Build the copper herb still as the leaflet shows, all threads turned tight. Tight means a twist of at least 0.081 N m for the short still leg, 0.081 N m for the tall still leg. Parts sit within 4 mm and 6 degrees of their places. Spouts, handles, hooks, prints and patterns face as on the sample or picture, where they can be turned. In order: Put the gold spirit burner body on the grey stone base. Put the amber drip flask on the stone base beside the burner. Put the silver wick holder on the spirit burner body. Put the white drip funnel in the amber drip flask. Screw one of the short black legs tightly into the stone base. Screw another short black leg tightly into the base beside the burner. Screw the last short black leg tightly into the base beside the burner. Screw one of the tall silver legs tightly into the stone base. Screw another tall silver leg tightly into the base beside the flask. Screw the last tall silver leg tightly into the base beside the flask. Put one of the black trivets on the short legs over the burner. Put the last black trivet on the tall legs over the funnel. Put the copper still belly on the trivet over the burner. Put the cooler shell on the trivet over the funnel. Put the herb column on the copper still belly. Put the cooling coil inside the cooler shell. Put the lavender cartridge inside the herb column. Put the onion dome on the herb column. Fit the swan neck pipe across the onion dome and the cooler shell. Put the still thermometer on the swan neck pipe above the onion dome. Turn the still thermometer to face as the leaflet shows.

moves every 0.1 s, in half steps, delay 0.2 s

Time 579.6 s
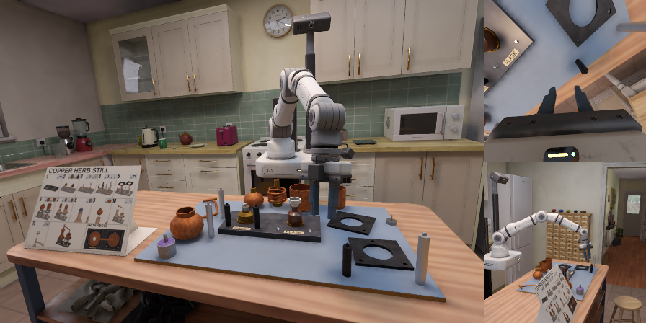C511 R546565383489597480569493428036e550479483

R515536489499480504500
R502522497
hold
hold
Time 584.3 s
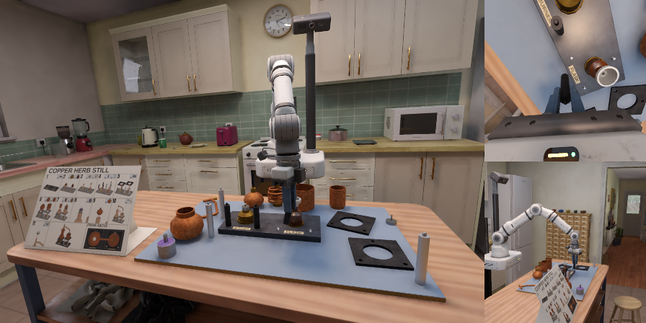C511 R528571417502600499551500586018e538463494

R429488614510384483500
R429486614506384477500
R430488610506388475500
R441506591503406478500
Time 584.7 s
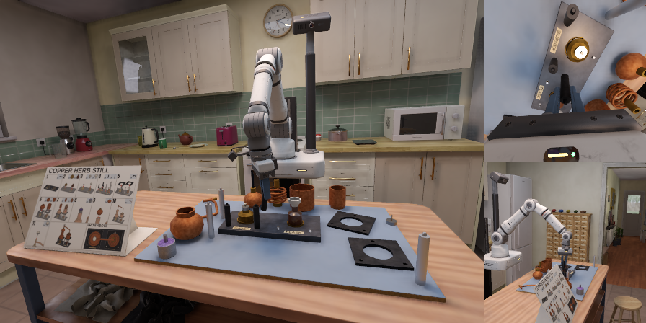C511 R513568440509599511472492596018e529454503

R456526569501428481500
R475538539501458488500
R488540516501482496500
R497530505
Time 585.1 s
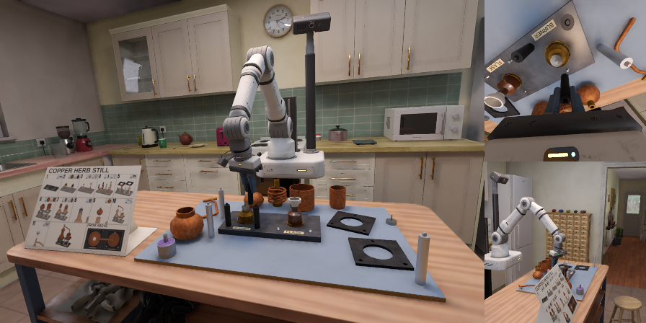C511 R503571458515597520422499562018e521451509

R499516502500498500500
R500504500
hold
hold
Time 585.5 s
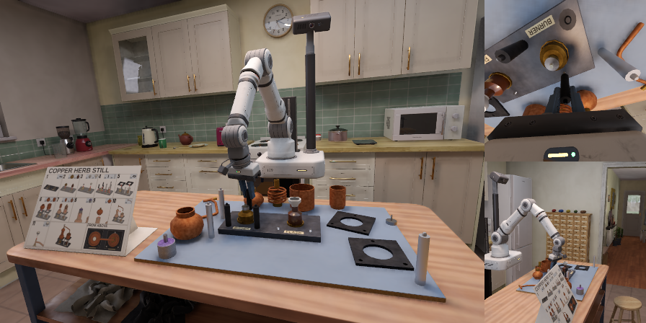C511 R502576459515596522419500558018e519454507

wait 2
R500502500
R500506500
R500510500
R500510500
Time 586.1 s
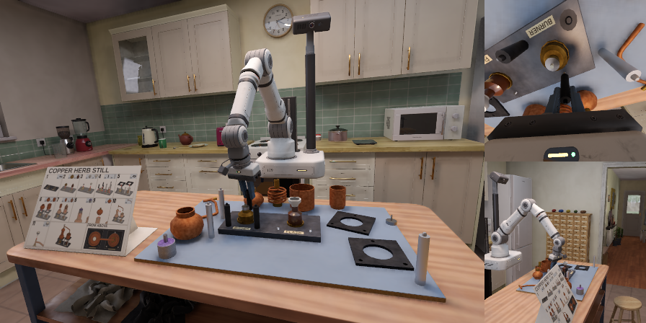C511 R502576459515597521419500558018e519454507

R500508500
R500508500
R500508500
R500508500
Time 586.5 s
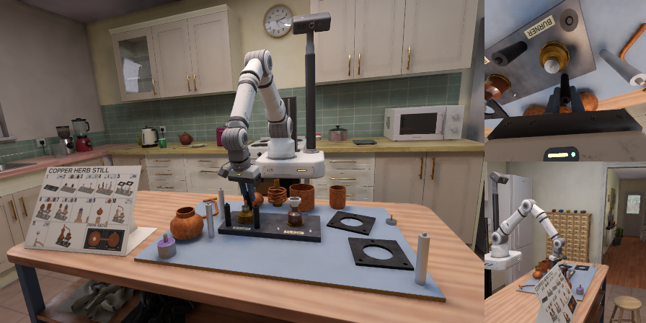C511 R502578458515597521419500558018e518455506

hold
R502502501
hold
hold
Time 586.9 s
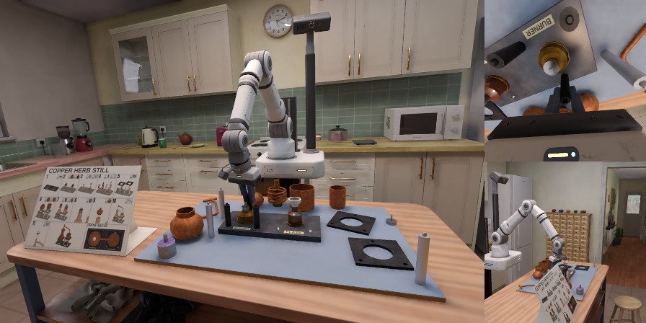C511 R502580459515596521419500558018e518456505

R500502500500500500517
hold
hold
R500500500
hold
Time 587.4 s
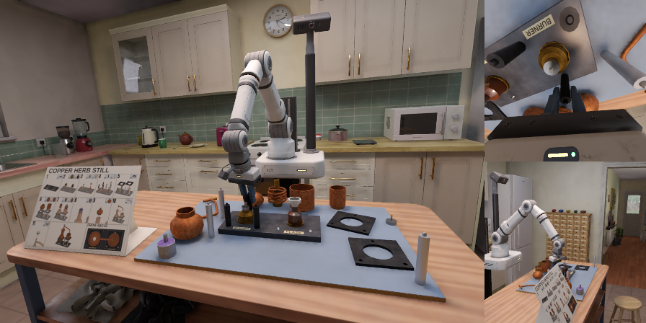C511 R502580459515596522419500558025e518456505

hold
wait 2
R500498500495500504500
R498498499489500509500
R498496499480500515500
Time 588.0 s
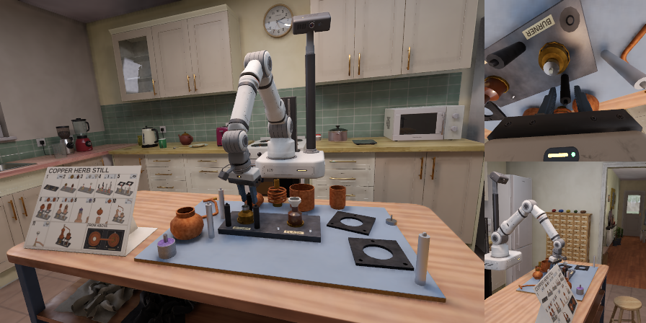C511 R502580458515597521419500558035e518456505

R498494496472498519500
R500496497472494519500
R498502499482490512500
R500506500494488505500
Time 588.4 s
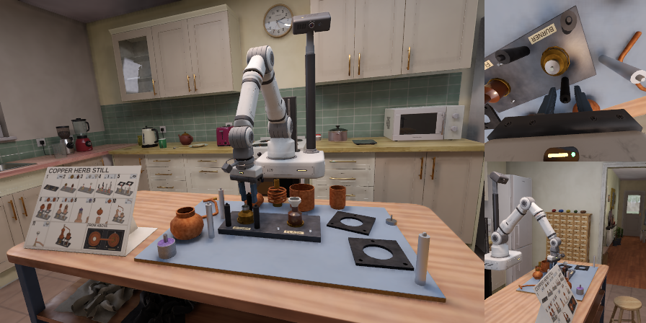C511 R501579458504600506418500558035e521451509

hold
hold
hold
hold
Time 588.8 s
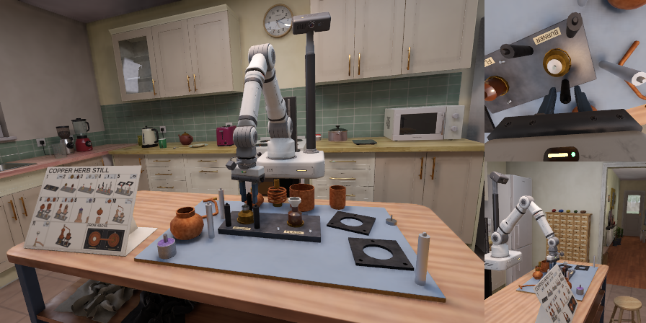C511 R501580458500600501415499552035e523449511

R498500499500502500476
R500500500500512500500
R500500500500550500500
R500500500500592500500
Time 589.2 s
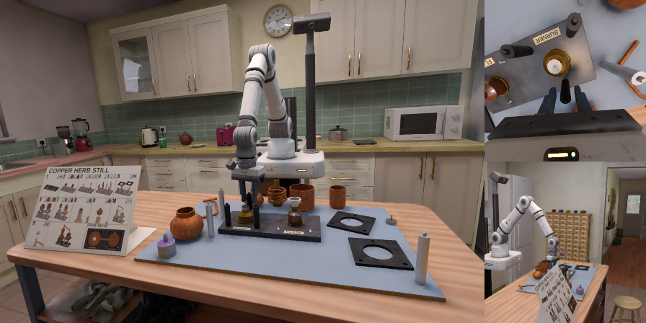C511 R501580458500600501415499553034e523449511

R500500500499614502500
R500500500499618502500
R500500500500618500500
R500500500500620500500
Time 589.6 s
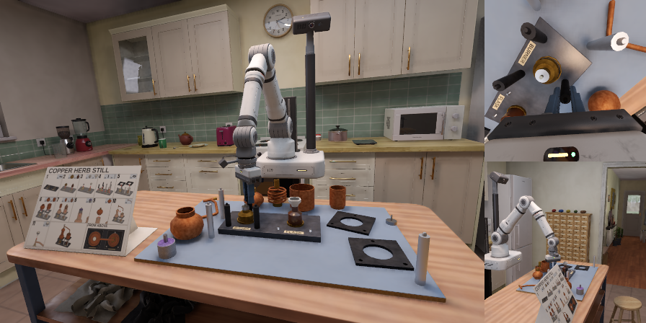C511 R501580458500600501464499593018e523449511

R500498500500620500490
R500498500500620500500
R500498500500620500500
R500498500500618500500
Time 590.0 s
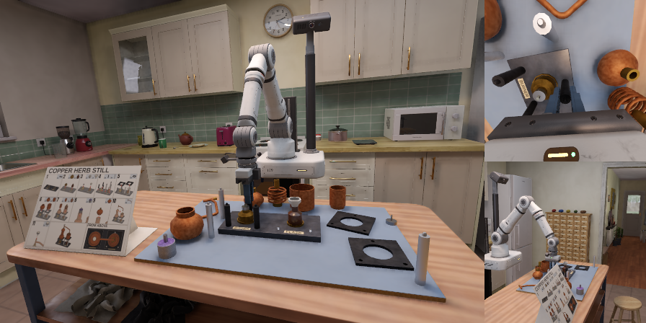C511 R501580458500600501546499589018e523449511

R500498500500618500500
R500498500500620500500
R500498500500620500500
R500498500500620500500
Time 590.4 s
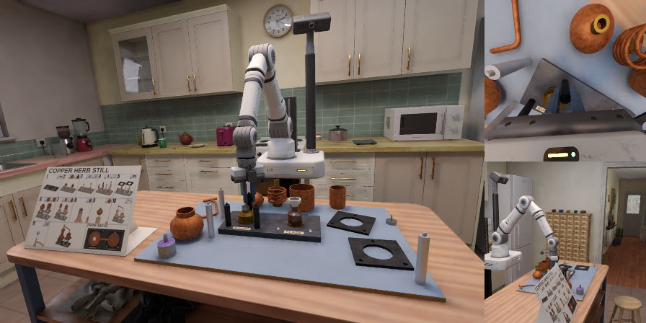C511 R501580458500600500597500525018e523449511

R500498500500618500500
R500498500500618500500
R500498500500620500500
R500498500500620500500
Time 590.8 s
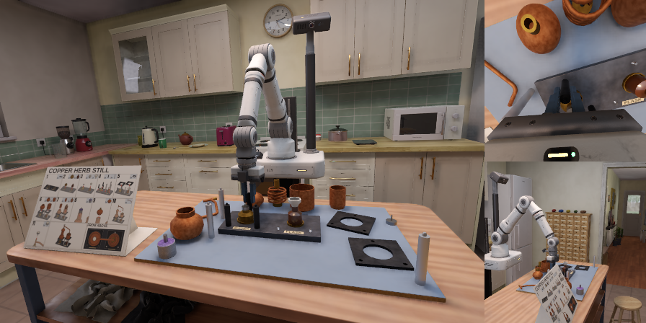C511 R501580458500600500583500444018e523449511

R500498500500620500500
R500498500500618500500
R500498500500618500500
R500498500500620500500
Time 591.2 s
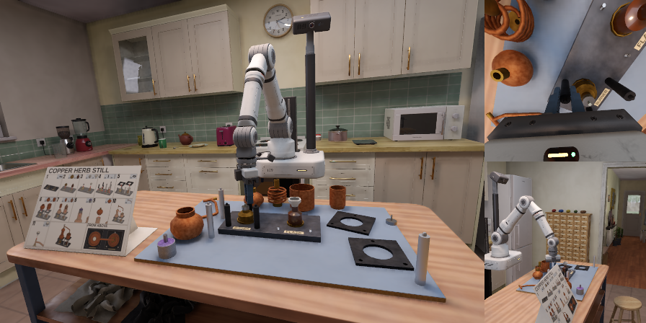C511 R501580458500600500513500401018e523449511

R500498500500620500500
R500498500500620500500
R500498500500618500500
R500498500500618500500
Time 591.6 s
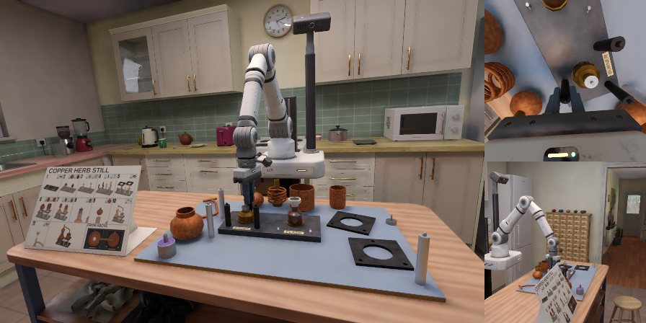C511 R501580458500600500443500418018e523449511

R500498500500620500500
R500498500500612500500
R500498500500572500500
R500498500500530500500
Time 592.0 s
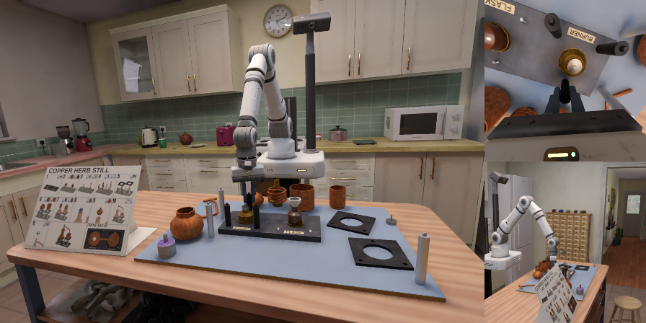C511 R501580458500600501400500498018e523449511

hold
hold
R500498500500490500510
R500498500500474500507
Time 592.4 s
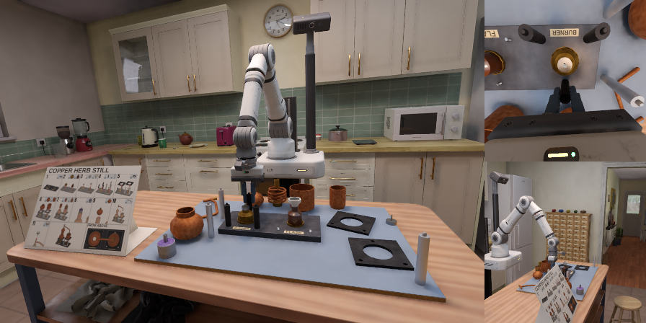C511 R501580458500600501402500521018e523449511

R500498500500434500500
R502498501500398500500
R502500501500378500500
R500500500500374500500
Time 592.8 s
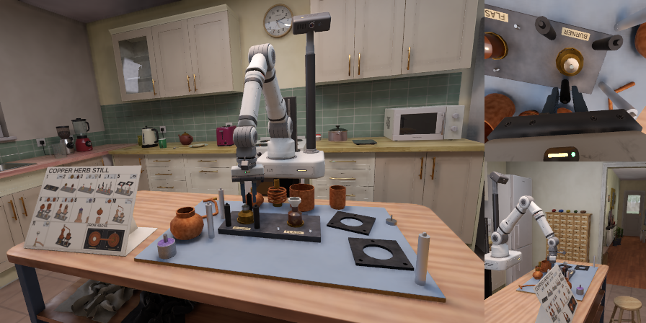C511 R501580458500600501401500489025e523449511

R499500502500372500500
R499498502500374500500
R500498500500374500500
R500500500501374498500
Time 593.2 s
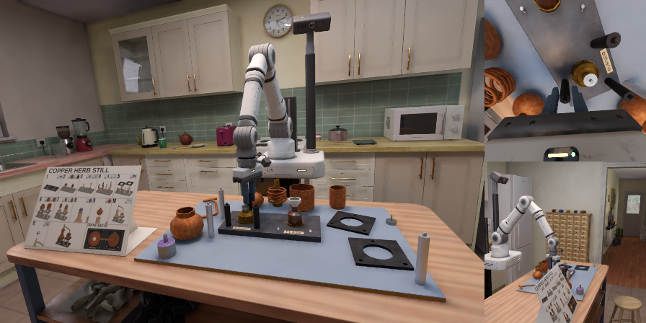C511 R501580458500600500446500416025e523449511

R500500500501372498500
R500500500500372500500
R500500500500374500500
R502500501500374500500
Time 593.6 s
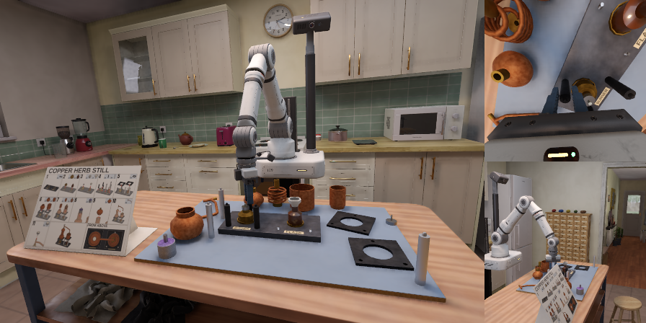C511 R501580458500600501532500405025e523449511

R500500500500374500500
R500498500500372500500
R500498500500372500500
R500500500500374500500
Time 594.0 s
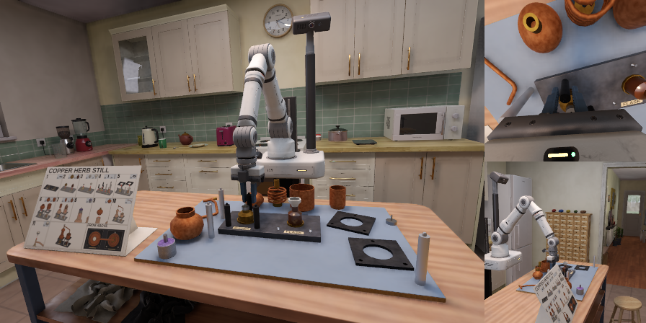C511 R501580458500600501594500466025e523449511

R500500500500374500500
R500500500500374500500
R502500501500372500500
R500500503500372500500
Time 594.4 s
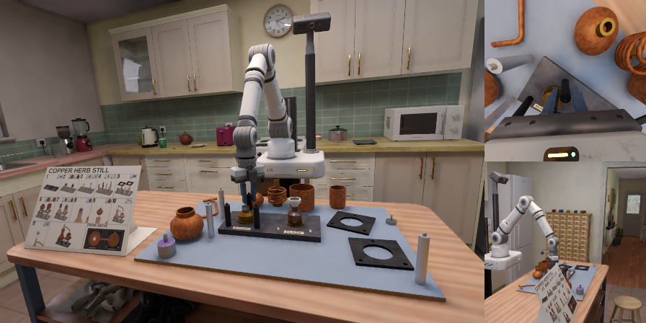C511 R501580458500600501585500553025e523449511

R499500502500374500500
R498498499500374500500
R500500500500374500500
R502500501500372500500
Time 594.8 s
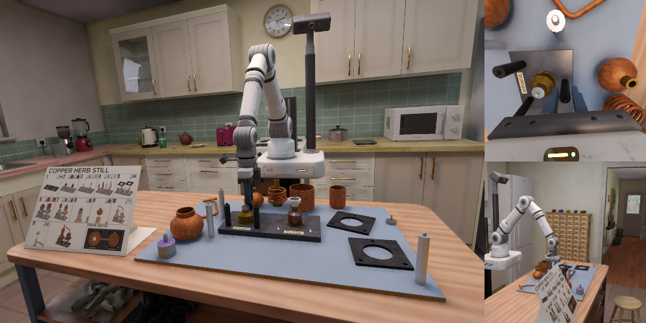C511 R501580458500600501512499599025e523449511

R502500501500372500500
R500498500498382499500
R498498499498424499500
R498500499500470500500
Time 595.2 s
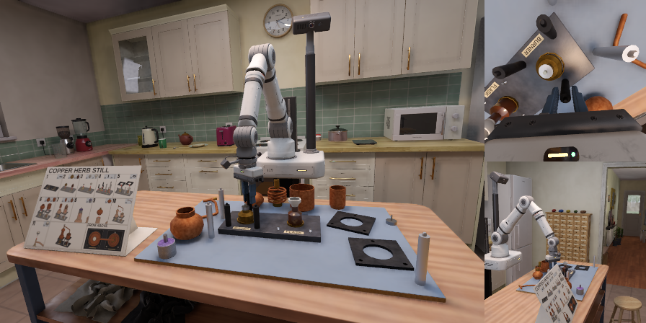C511 R502580458500600501430499571025e523449511

R500500500
R502500501500500500500
hold
hold
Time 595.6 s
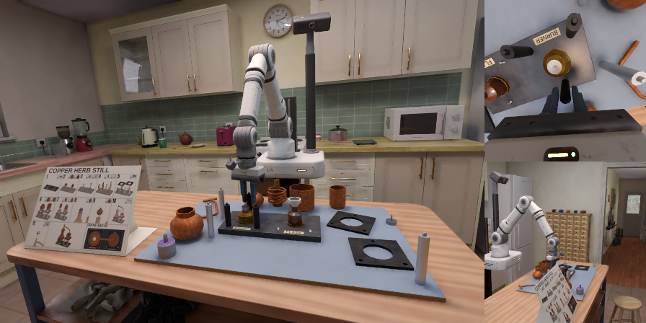C511 R501580458500600501415499553025e523449511

R500500500500510500486
R500500500500526500500
R500500500500564500500
R500500500500602500500
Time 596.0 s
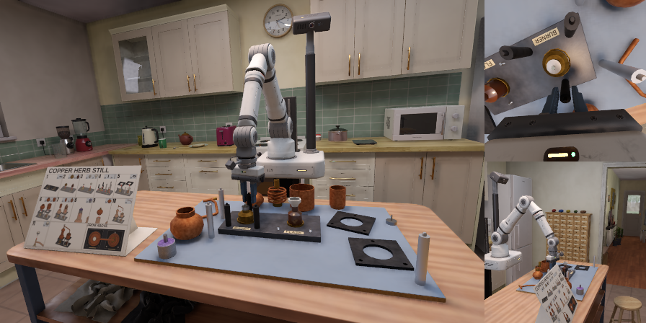C511 R501580458500600500418500557025e523449511

R500500500500622500500
R500498500500626500500
R500498500500626500500
R500498500500626500490
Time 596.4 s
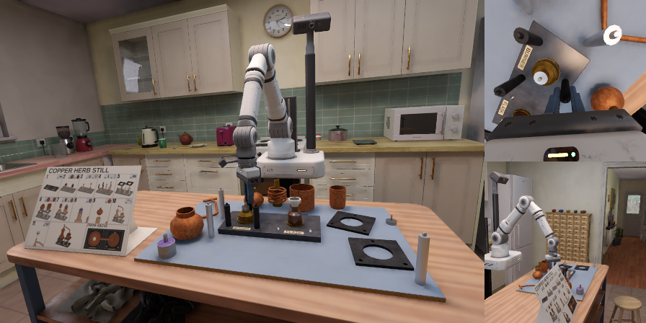C511 R501580458500600500474500597018e523449511

R500498500500628500500
R500498500500628500500
R500498500500626500500
R500498500500626500500
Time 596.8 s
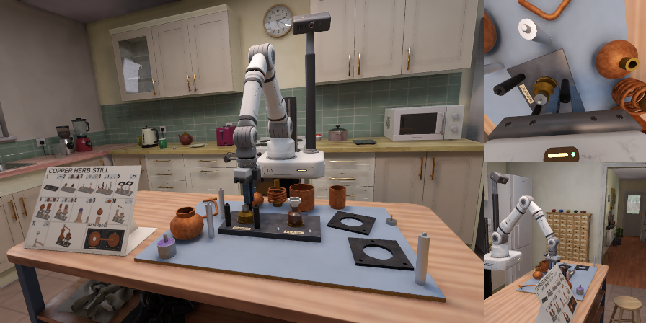C511 R501580458500600500560500580018e523449511

R500498500500628500500
R500498500500628500500
R500498500500626500500
R500498500500626500500
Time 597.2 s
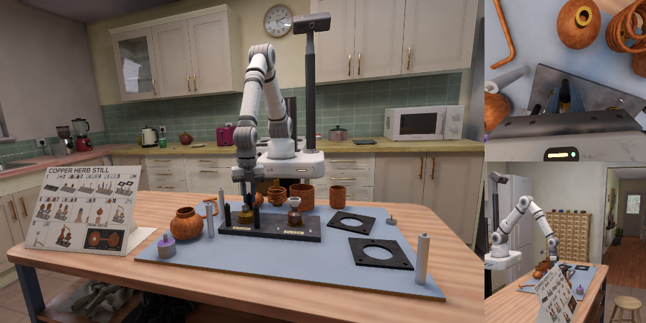C511 R501580458500600500600500503018e523449511

R500498500500628500500
R500498500500628500500
R500498500500626500500
R500498500500626500500
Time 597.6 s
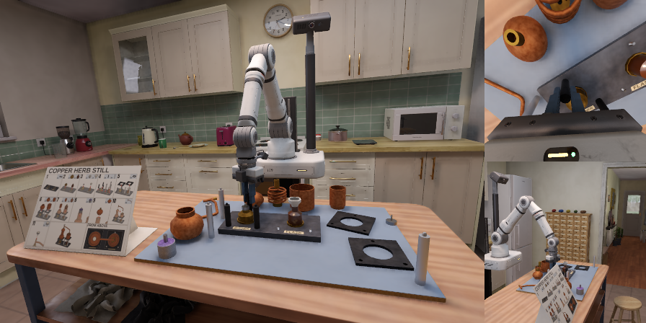C511 R501580458500600501564501424018e523449511

R500498500500628500500
R500498500500628500500
R500498500500626500500
R500498500500626500500
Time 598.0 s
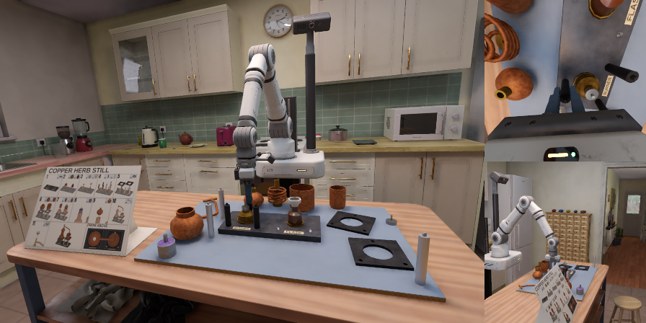C511 R501580458500600501480501402018e523449511

R500498500500626500500
R500498500500628500500
R500498500500628500500
R500498500500618500500
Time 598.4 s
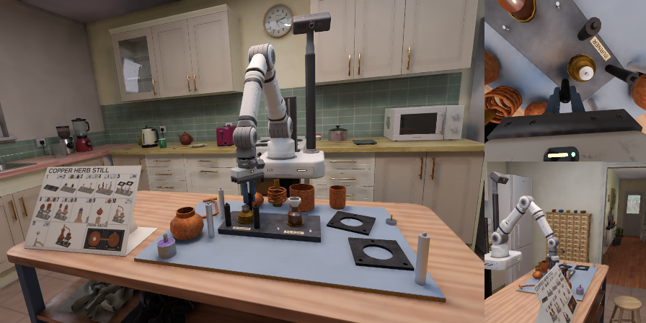C511 R501580458500600501411500454018e523449511

R500496500500576500500
R500496500500532500500
hold
hold
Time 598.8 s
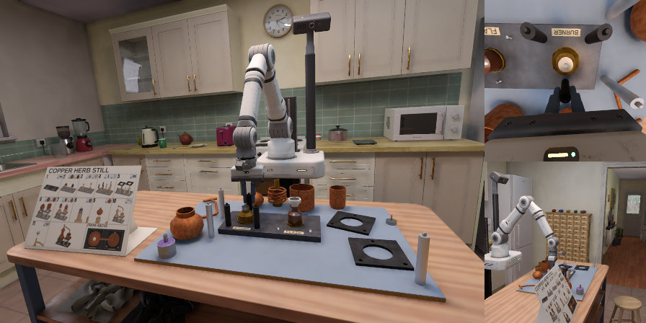C511 R501580458500600501402500520018e523449511

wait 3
R500494500
hold
hold
R500494500500490500510
R500494500500474500507
R500494500500436500500
R502500501500398500500
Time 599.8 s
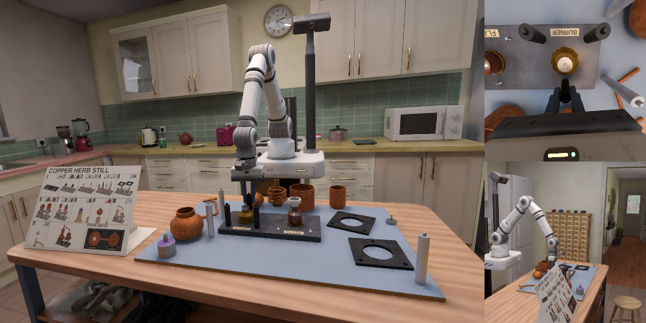C511 R501580458500600500402500518020e523449511

R500502500500378500500
R502500501500374500500
R500500500500372500500
R500500500500372500500
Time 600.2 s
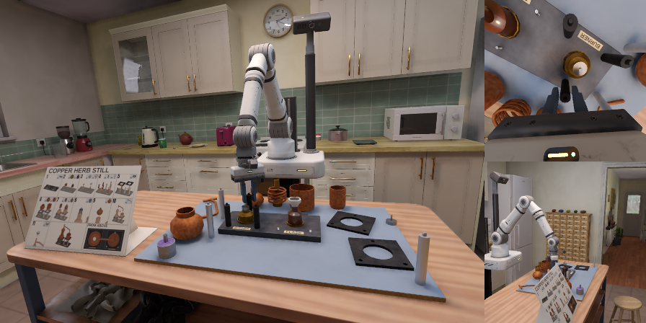C511 R501580458500600500409500458025e523449512

R499500502500374500500
R499500502500374500500
R500498500500374500500
R500500500500372500500
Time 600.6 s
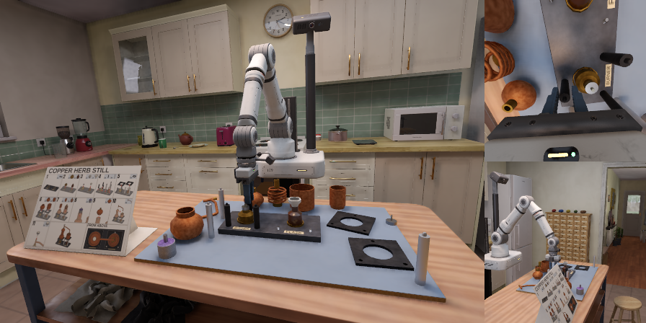C511 R501580458500600500477500403025e523449512

R502500501500372500500
R502500501500374500500
R500498500500374500500
R500498500500374500500
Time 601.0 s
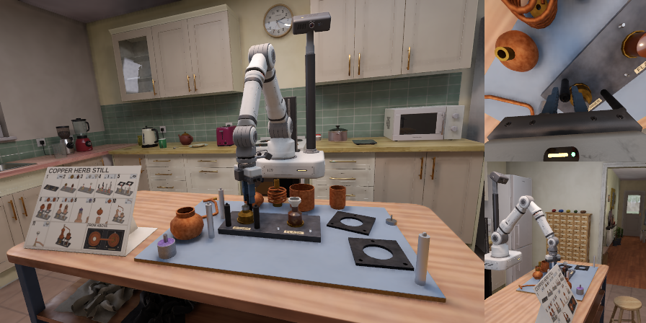C511 R501580458500600500562500422025e523449512

R500500500500372500500
R500500500500372500500
R500500500500374500500
R500500500500374500500
